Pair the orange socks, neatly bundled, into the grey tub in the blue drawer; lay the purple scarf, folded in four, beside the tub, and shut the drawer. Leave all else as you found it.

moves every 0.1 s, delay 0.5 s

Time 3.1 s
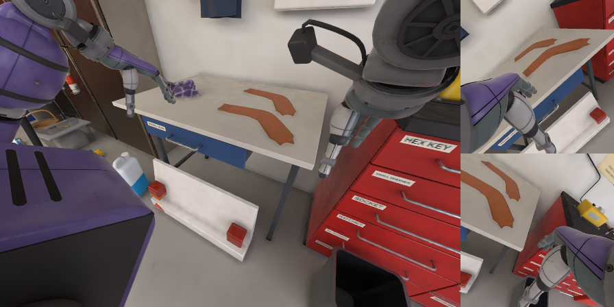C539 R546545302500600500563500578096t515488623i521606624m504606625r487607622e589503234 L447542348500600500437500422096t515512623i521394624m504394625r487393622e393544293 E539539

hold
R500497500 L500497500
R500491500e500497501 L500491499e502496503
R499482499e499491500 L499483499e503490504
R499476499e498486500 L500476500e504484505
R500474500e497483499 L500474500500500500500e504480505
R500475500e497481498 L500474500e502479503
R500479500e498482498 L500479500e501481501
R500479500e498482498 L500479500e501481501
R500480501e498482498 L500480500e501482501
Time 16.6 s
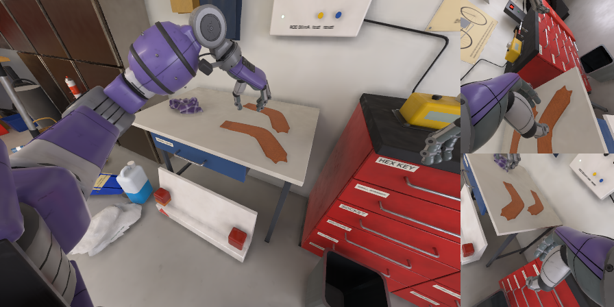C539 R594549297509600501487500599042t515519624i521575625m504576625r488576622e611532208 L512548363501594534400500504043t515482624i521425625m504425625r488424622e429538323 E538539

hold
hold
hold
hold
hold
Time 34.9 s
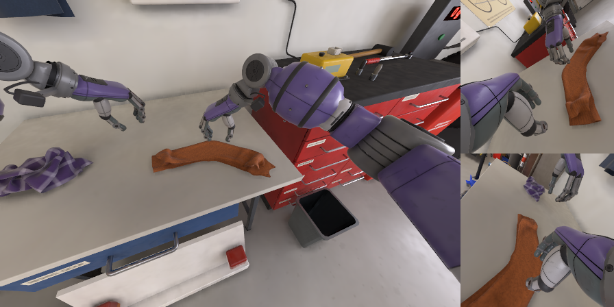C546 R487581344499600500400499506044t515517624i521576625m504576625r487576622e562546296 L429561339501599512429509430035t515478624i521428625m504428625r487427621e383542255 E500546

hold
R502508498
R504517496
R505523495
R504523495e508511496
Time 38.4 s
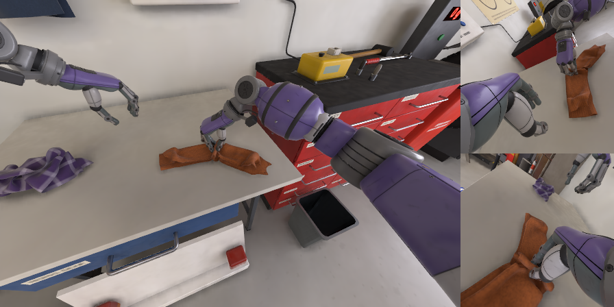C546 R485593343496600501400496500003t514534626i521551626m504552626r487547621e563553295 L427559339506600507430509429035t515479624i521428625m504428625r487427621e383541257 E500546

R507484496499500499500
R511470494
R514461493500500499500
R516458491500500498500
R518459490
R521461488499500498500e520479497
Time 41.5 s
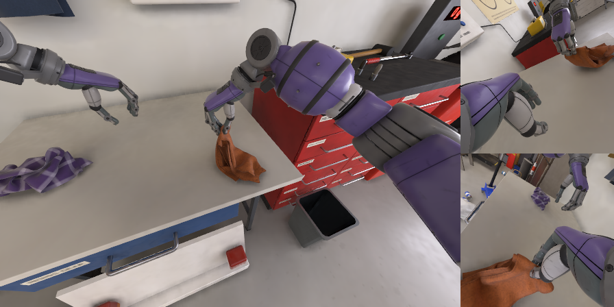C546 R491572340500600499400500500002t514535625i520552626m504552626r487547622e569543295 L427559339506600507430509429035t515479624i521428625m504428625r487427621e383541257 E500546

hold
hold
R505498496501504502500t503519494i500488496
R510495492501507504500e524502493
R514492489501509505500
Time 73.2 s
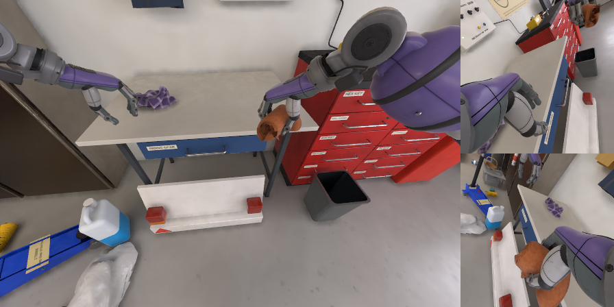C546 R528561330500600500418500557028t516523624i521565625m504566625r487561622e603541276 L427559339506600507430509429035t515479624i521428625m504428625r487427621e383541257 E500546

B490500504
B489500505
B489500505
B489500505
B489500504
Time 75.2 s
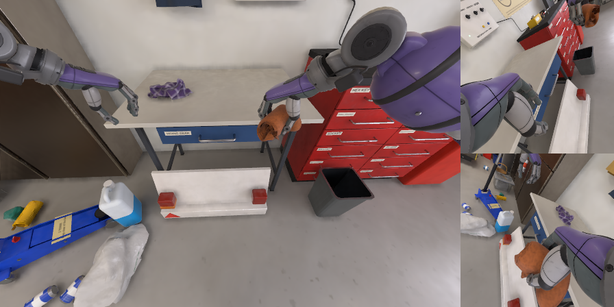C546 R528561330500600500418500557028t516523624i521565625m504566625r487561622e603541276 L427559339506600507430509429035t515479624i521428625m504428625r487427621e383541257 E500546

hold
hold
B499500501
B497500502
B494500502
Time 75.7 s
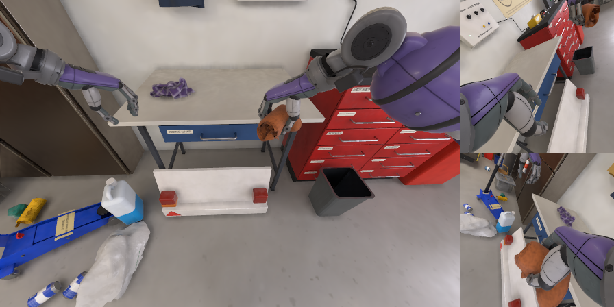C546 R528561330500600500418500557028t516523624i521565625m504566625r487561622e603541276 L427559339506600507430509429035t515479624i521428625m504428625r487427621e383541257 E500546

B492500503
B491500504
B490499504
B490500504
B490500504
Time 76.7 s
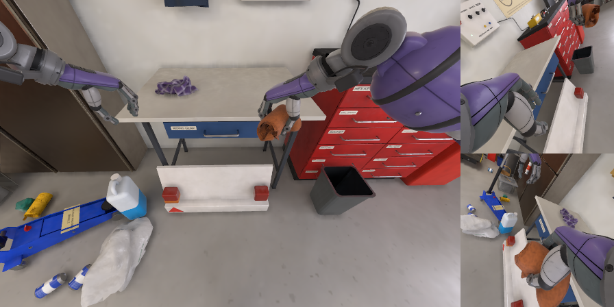C546 R528561330500600500418500557028t516523624i521565625m504566625r487561622e603541276 L427559339506600507430509429035t515479624i521428625m504428625r487427621e383541258 E500546

hold
hold
hold
L507506506502498499500
L516512511504495498500
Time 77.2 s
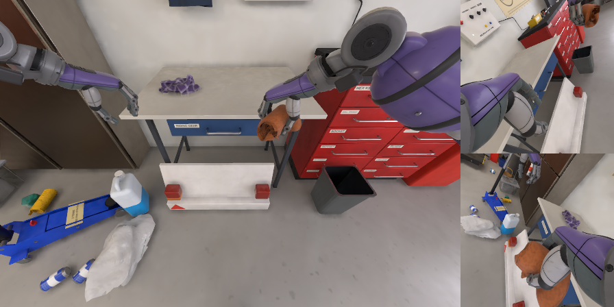C546 R528561330500600500418500557028t516523624i521565625m504566625r487561622e603541276 L427559339506600507430509429035t515479624i521428625m504428625r487427621e383541257 E500546

L525519518505492497500
L531524522506490497500
L535527525508489497500
L537528526509489496500
L537529527509489496500
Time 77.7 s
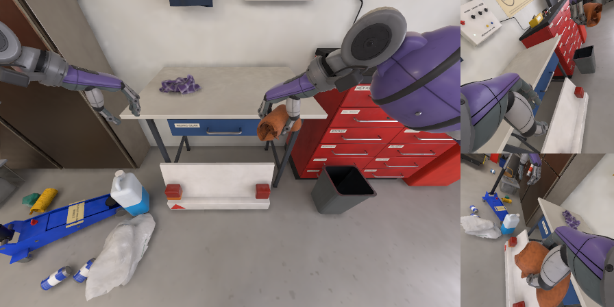C546 R528561330500600500418500557028t516523624i521565625m504566625r487561622e603541276 L429560341507599509431511428035t515479624i521428625m504428625r487427621e384542257 E500546

L538529527508488496500
L536528526508488496500
L537529526509488496500
L538529527509488496500
L538528527509488496500
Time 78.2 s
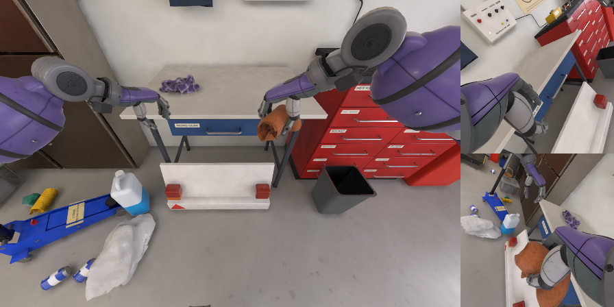C546 R528561330500600500418500557028t516523624i521565625m504566625r487561622e603541276 L445573354510597522446524419035t515479624i521428625m504428625r487427621e388549262 E500546

L537528527509488496500
L537529527509488497500
L536529527509488497500e552529509
L536529526509488497500e555525507
L529526523507490497500
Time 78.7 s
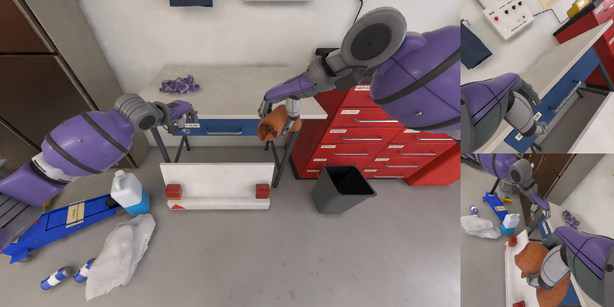C546 R528561330500600500418500557028t516523624i521565625m504566625r487561622e603541276 L465587368510592537466538414035t515479624i521428625m504428625r487427621e402564271 E500546

L522524520506492497500
L514522517
L509521515502498500500
L503519514
L502521514
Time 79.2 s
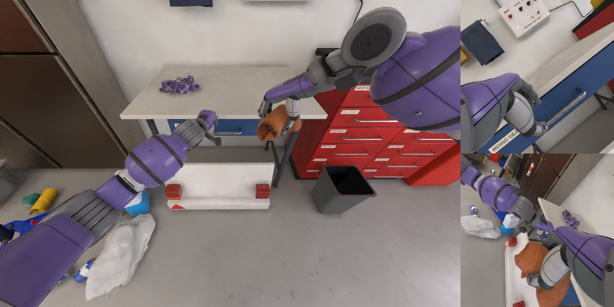C546 R528561330500600500418500557028t516523624i521565625m504566625r487561622e603541276 L484603383507585552487553416035t515479624i521428625m504428625r487427621e432581277 E500546

L501519513
L501517511
L501510506
Lm500496501
hold
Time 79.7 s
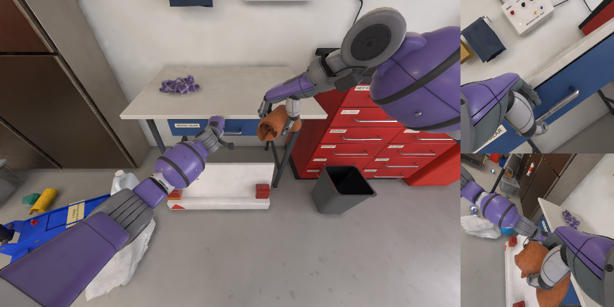C546 R528561330500600500418500557028t516523624i521565625m504566625r487561622e603541276 L489612391506583556491556417035t515479624i521428625m504428625r487427621e444582279 E500546

Lt500497500i500502500m500500501r500502500
Lt500495500i500504500m500503501r500504500
hold
Lt500496500i500504500m500504500r500504500
L499500500t500496500i500504500m500504500r500504500
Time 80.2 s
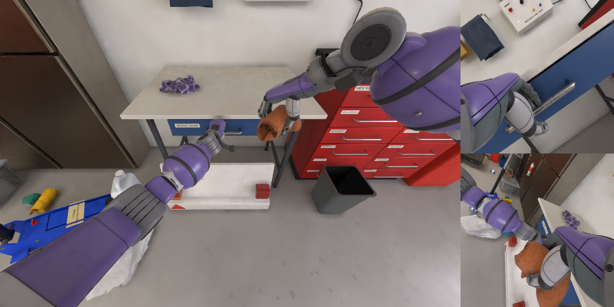C546 R528561330500600500418500557028t516523624i521565625m504566625r487561622e603541276 L489618394506582556492557418034t515479624i521428625m504432624r487428621e451580281 E500546

Lt500496500i500504500m500504500r500504500
Lt500496500i500504500m500504500r500504500
Lt500496500i500504500m500504500r500504500
Lt500496500i500504500m500504500r500504500
Lt500496500i500504500m500504500r500504500
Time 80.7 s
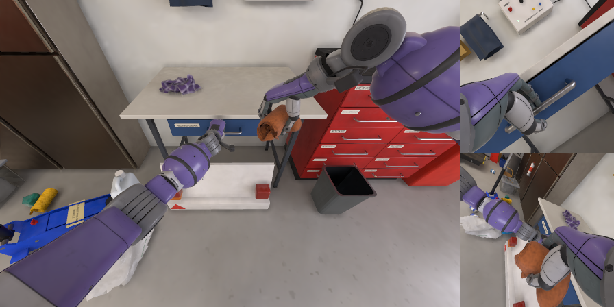C546 R528561330500600500418500557028t516523624i521565625m504566625r487561622e603541276 L489618394506583556492556418024t515473624i521433625m504436625r487433621e451580281 E500546

Lt500496500i500504500m500505500r500504500
Lt500496500i500504500m500505500r500504500
Lt500496500i500505500m500505500r500504500
Lt500496500i500505500r500504500
Lt500496500i500505500r500504500
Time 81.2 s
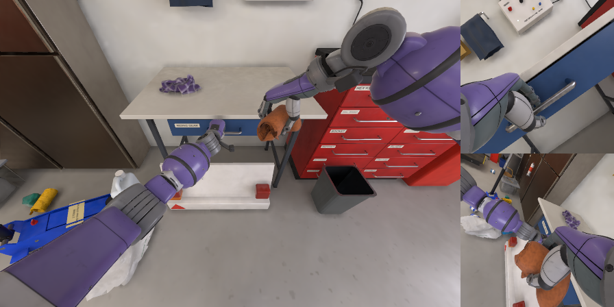C546 R528561330500600500418500557028t516523624i521565625m504566625r487561622e603541276 L489618394506583556492556418011t515467624i521439625m504442625r487439621e451580281 E500546

Lt499496500i500504500r500504500
Lt500494498i500503499m500501499r500506500
Lt502481492i499511495m500505497r500506500
Lt504470484i498518491m500509495
Lt504468482i498519490
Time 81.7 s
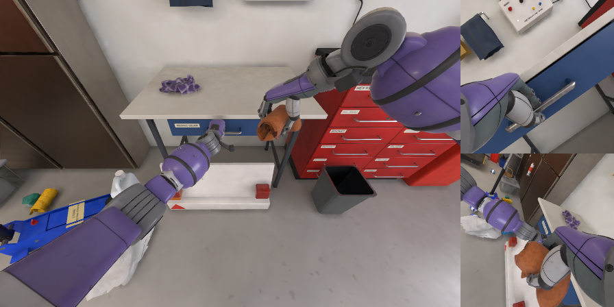C546 R528561330500600500418500557028t516523624i521565625m504566625r487561622e603541276 L489618394506583556492556418000t516461625i521446626m504449625r487446621e451580281 E500546

L501498500500500500500i497520490m501507497
Lt503471484
L501497499
L501497492
L501497484499500500500i497521489r500501500
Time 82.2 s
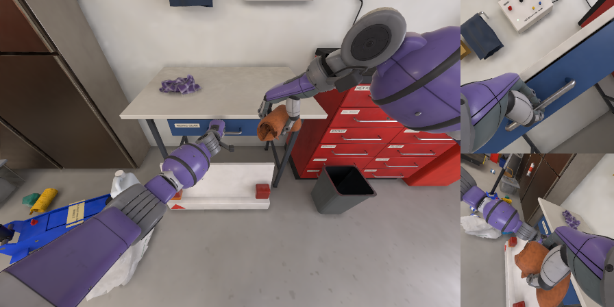C546 R528561330500600500418500557028t516523624i521565625m504566625r487561622e603541276 L489619394505583555492556417000t517456623i524448625m504455622r487453621e451580281 E500546

L501497473498500500500r501505497
L501497465497500501500r502506497e473517481
L501497457497500501500m500505497e471518478
L501497453497501500500r501504498
L501497450496501500500
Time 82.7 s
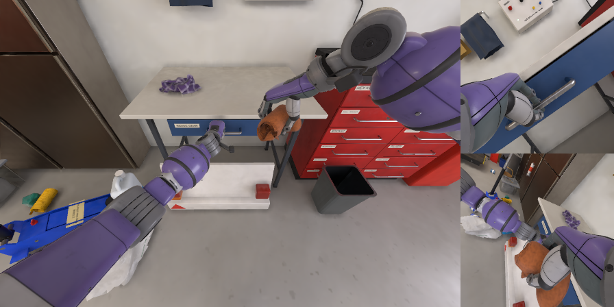C546 R528561330500600500418500557028t516523624i521565625m504566625r487561622e603541275 L489619392505583555492556417000t516456623i522448625m505455623r487452622e450581280 E500546

L501497450496500501500i498522489
L501497449496500501500
L501496450496500501500e481510476
L501496449495500501500e482507477
L501496450494500501500t505471485e485506479
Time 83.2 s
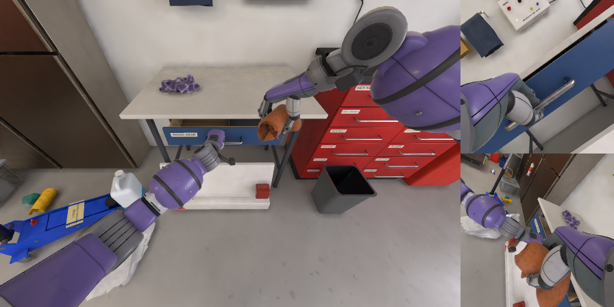C546 R528561330500600500418500557028t516523624i521565625m504566625r487561622e603541275 L489618373505586551492551415000t515456623i521448625m503456622r488454621e438590270 E500546

L501496451493500501500e488506479
L501496451493500501500e490506480
L501496452493500501500e491505480
L501496454494500501500e493505481
L501496460494500500500e495504484
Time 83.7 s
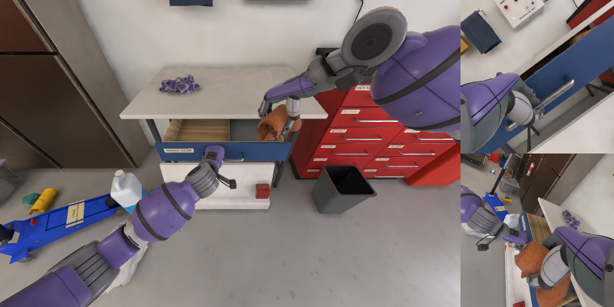C546 R528561330500600500418500557028t516523624i521565625m504566625r487561622e603541275 L489619348504590544491544411000t515456623i521448625m503456622r488454621e429596256 E500546

L501496466495500500500e496503487
L501496473496500501500
L501497480t504477489i498517492r501503499
L500496488t501492497i499506498m501501499r500501500
L501496494499500500500t500501500i499500500m500499500r500499500
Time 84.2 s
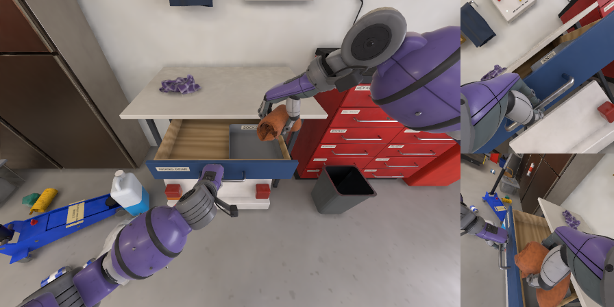C546 R528561330500600500418500557028t516523624i521565625m504566625r487561622e603541275 L489619322504594533491533406000t515456623i521448625m503456622r488454621e423599244 E500546

L501497497t499501500i499499500m499498500r500498500
L501497497t499502500i499499500m499498500r500498500
Lt499502499i500499499m500498499r500498500
L500498497t499506500i499496499m500493500r499492501
L500499497t500513500i500488499m500485500r500483500
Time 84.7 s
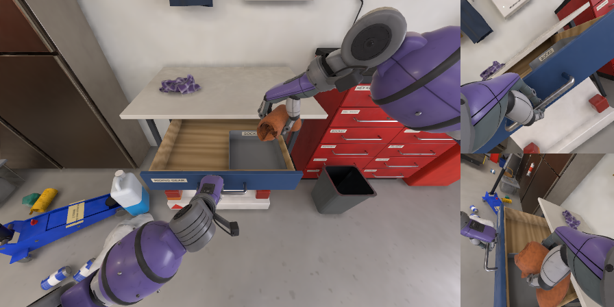C546 R528561330500600500418500557028t516523624i521565625m504566625r487561622e603541276 L489619313503596529490530405000t516457623i522447625m504456622r488454621e422600240 E500546

L500499497t500514501i499486499m501479501r501482498
L500500498t500510501i499489499m502483500
L500500498i500498500m502493501r500496499
L500494500499501501500i500502501m502497501r500501501
L499487500497503501500i501503501
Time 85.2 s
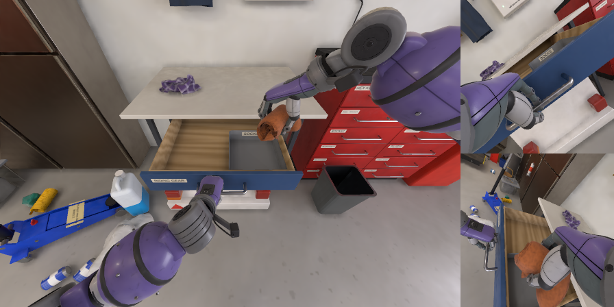C546 R528561330500600500418500557028t516523624i521565625m504566625r487561622e603541276 L490618312503596529490529405007t515464623i521439625m502444624r487442623e422600239 E500546

L499480499495505501500m500500501
L498476499494506501500i500501500e496492520
L498475498494507501500m499501501
L498476498495506501500m500502500
L499481498496505501500m500502500
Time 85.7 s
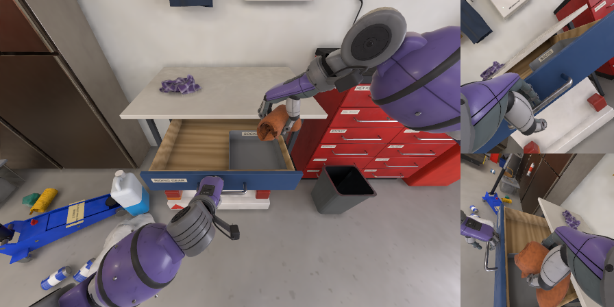C546 R528561330500600500418500557028t516523624i521565625m504566625r487561622e603541276 L490616311503596528489528405028t515474624i521431625m505431625r487431622e422600239 E500546

L499485499497503500500
L499492499498502500500
hold
hold
hold
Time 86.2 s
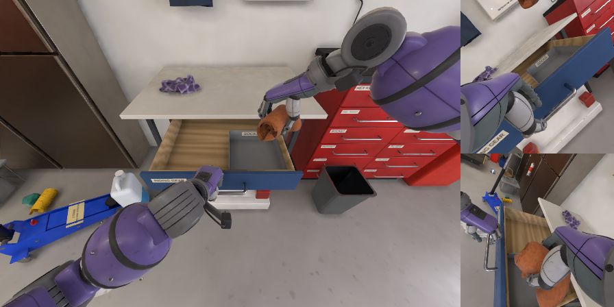C546 R528561330500600500418500557028t516523624i521565625m504566625r487561622e603541276 L489604310504598519479520404027t515474624i521432625m504432626r488432622e420597248 E500546

R500507508500502500500 L494494504498503501500t500506500i500495500m500494500r500494500
R500515516500505500500 L487487507497507502500i500494500
R499524526500509500500t499502500 L479479512495512502500
R499529533500511500500 L475473514493515503500
R500533536500512500500 L471469515492516503500
R500533535501512500500 L470470515493516503500
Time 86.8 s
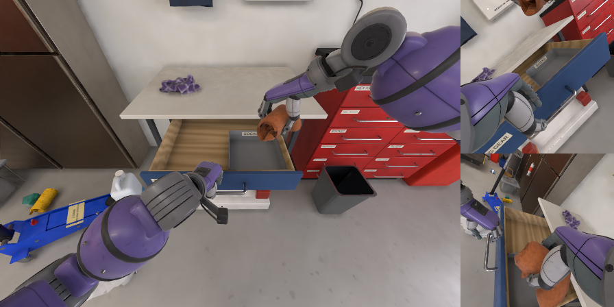C546 R528561330500600500418500557028t516523624i521565625m504566625r487561622e603541276 L488602309504598517477517404026t515474624i521432625m504433626r488432622e421596251 E500546

R499536532501510500500 L467468516494516502500
R497537528501507500500 L465467516496514502500
R497539522501504500500 L462468516498511501500
R496541517e488513504 L459468517499510500500
R496540514 L458469517499509500500
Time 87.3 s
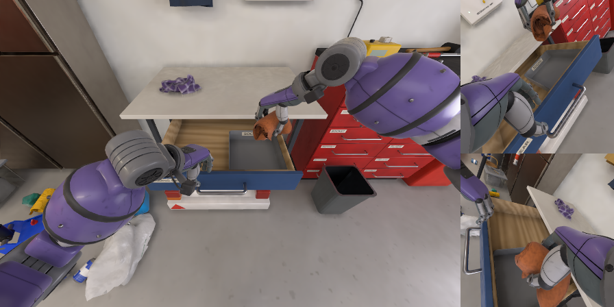C546 R528573343500600499427500569028t515523624i521565625m504566625r487561622e598546279 L478591315502600507457507410038t515480624i521427625m504427626r488426622e411585259 E500546

R496539512 L459470516500508500500
R497537509 L464475514500506500500
R498532505 L471481511500504500500
R500529503 L475485510
R500528501 L478488509
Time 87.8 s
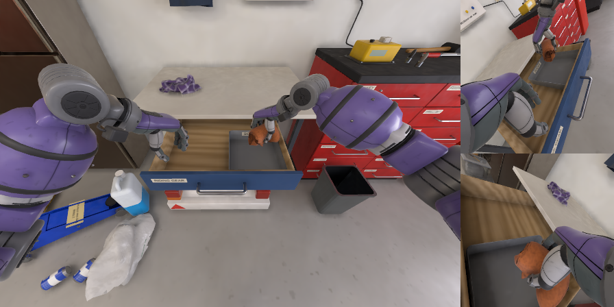C546 R527593357499600499435500576028t515523624i521565625m504566625r487561622e590554283 L459574323500600500437500423038t515480624i521426625m504427626r488426622e401571264 E500546

R500526500 L481490507
R499522500r500499500 L484492506
R500513500t500493502i500509503m499509502r500510503 L490495503
Rt500477502i500523503m500521503r500527503
Rt501471500i500536499m500536500r501534501
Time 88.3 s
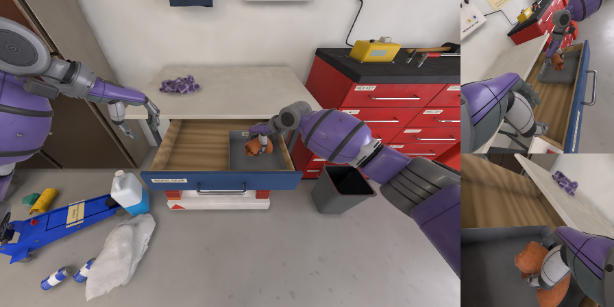C546 R525611361500600500435500576028t515523624i521565625m504566625r487561622e585561283 L442562329500600500429500429038t515480624i521426625m504427626r488426622e396562266 E500546

Rt500472496r501534497
Rt500484496i500518496m500519497
Rr500511498
hold
hold
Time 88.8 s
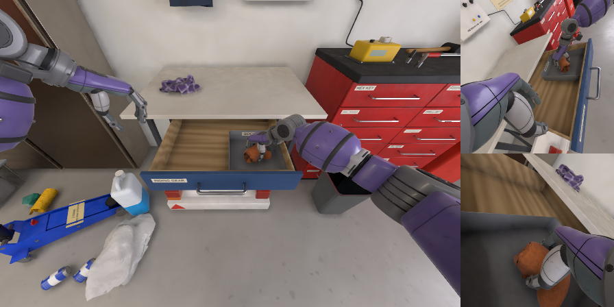C546 R525620361499600500435500576058t515509627i521581629m504581628r487579625e583565282 L435559332500600500429500429038t515480624i521426625m504427626r488426622e395559266 E500546

hold
hold
hold
hold
hold
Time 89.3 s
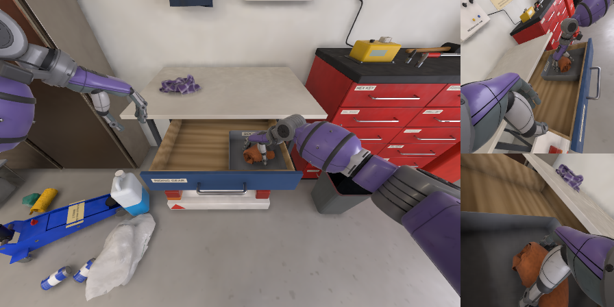C546 R525620361500600500435500576096t515487623i521605624m504606625r488607622e583565282 L435559332500600500429500429038t515480624i521426625m504427626r488426622e395559266 E500546

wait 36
R500499500
R500492500
R500483500
R500477500
R500476500
R500476500e504487504
R500474501
R500468500
R500462499
R503458497
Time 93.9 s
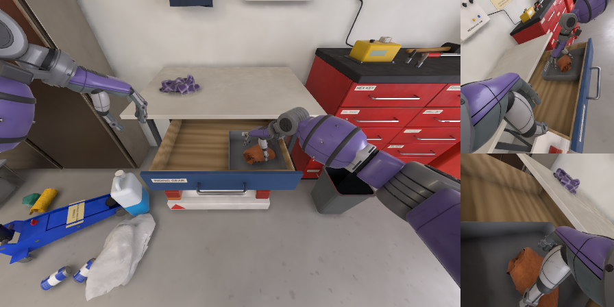C546 R525613361500600500435499576096t515487623i521605624m504606625r488607622e585563282 L435559332500600500429500429038t515480624i521426625m504427626r488426622e395559266 E500546

R508458494499499500500t500508502i500497501m500497500r500497500
R516458490499494500500t500514502i500492501m500491500r500492500
R522459485500488500500t500516501i500488501m500488500r500489500
R526462482500485500500t500512500m500488500r500489500
R528462480500485500500t500510499i500495498m500488500r500489500e521481489
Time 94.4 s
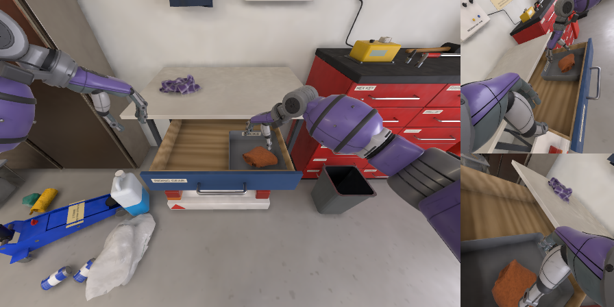C546 R526594360500600500435499576096t515487623i521605624m504606625r488607622e588554284 L435559332500600500429500429038t515480624i521426625m504427626r488426622e395559266 E500546

R528464480499486500500t500512500i500494499m500488500r500489500
R526467481499488500500t500507500i500490500m500488500r500489500
R521473485499490500500t500506500i500488500m500490500r500489500
R514482490499493500500t500503500i500489500m500495500r500495500
R507491495499496500500t500503500i500496500m500497500r500495500
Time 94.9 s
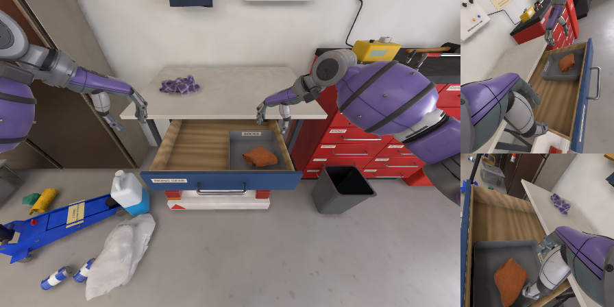C546 R537573353500600501422499563070t515506624i521592626m504591625r488592622e597546280 L435559332500600500429500429038t515480624i521426625m504427626r488426622e395559266 E500546

R503497499t500499500m500499500
Rt500504500i500498500m500498500
R500500500t500501500i500498500m500499500
Rt500503500i500497500m500499500
Rt499500500i501500500 B504502500
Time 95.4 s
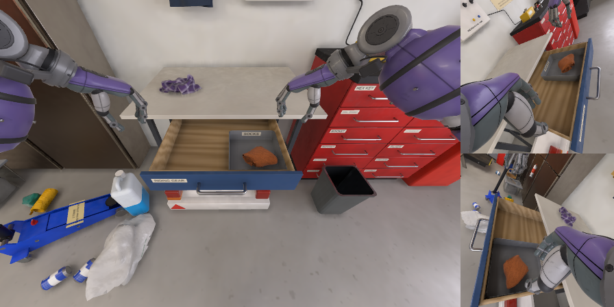C546 R546562346500600500414500550048t515515624i521578626m504578625r488580622e602541277 L435559332500600500429500429038t515480624i521426625m504427626r488426622e395559266 E500546

Rt499500500 B511505499
Rt500499500i500501500 B520509498
Rt501500500 L499502503 B528512498
B537516498
B544519497
B550521496
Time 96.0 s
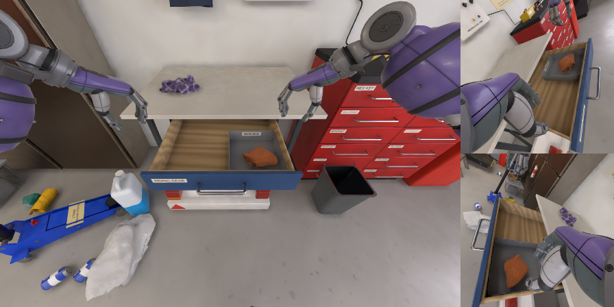C546 R546561346500600500413500550043t515518624i521575626m504576625r488577622e602541277 L435559332500600500429500429038t515480624i521426625m504427626r488426622e395559266 E500546

B555523495
B560526495
B563527495
B566528495
B568529495
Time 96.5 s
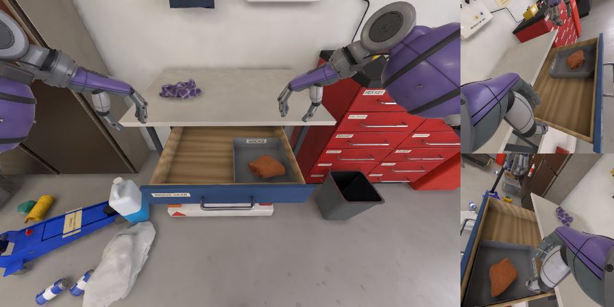C546 R546561346500600500413500550044t515517624i521576626m504576625r488577622e602541278 L435559332500600500429500429038t515480624i521426625m504427626r488426622e395559266 E500546

B568529495
B567529495
B566528495
B563527495
B558525495
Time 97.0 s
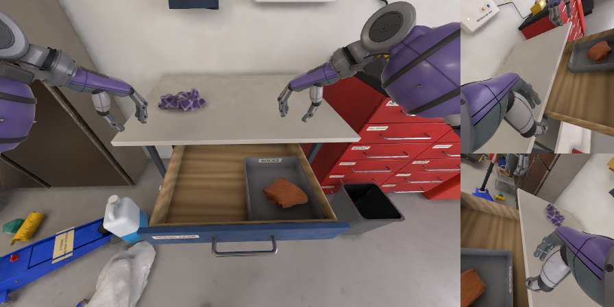C546 R546561346500600500413500550044t515517624i521576626m504576625r488577622e602541277 L435559332500600500429500429038t515480624i521426625m504427626r488426622e395559266 E500546

B553523496
B547520497
B541518497
B534515497
B526511498
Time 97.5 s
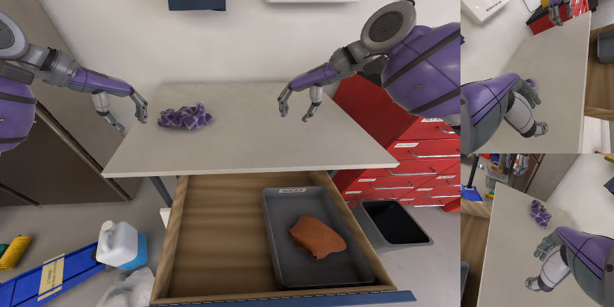C546 R546562346500600500413500550044t515517624i521576626m504576625r488577622e602541277 L435559332500600500429500429038t515480624i521426625m504427626r488426622e395559266 E500546

B518507499
B509504499
hold
hold
hold
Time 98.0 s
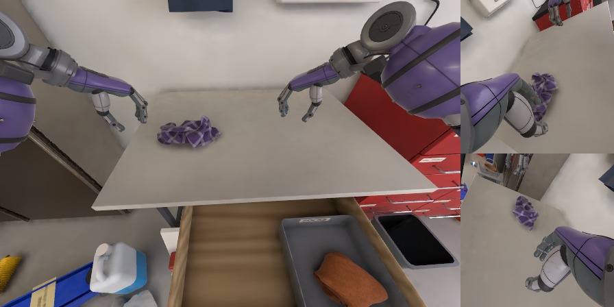C546 R546562346500600499413500550044t515517624i521576626m504576625r488577622e602540276 L435559332500600500429500429038t515480624i521426625m504427626r488426622e395559265 E500546

hold
hold
hold
hold
R490501502502498500500 L497501503
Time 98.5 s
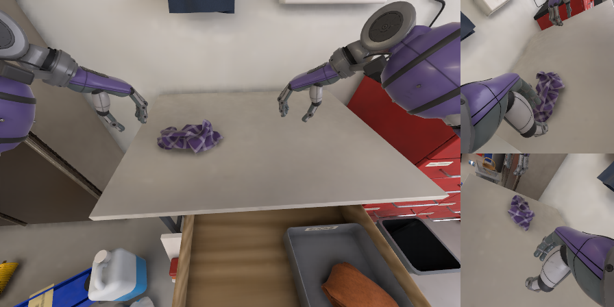C546 R546561346500600500413500550044t515517624i521576626m504576625r488577622e602541277 L435559332500600500429500429038t515480624i521426625m504427626r488426622e395559266 E500546

R478503505503496499500 L494502507
R465504508505493498500 L489504511
R457505510507491498500 L487505514
R452505510508490498500 L485505515500501500500
R450506510508490498500 L485505516
R450506511508490498500e469501519 L485505516
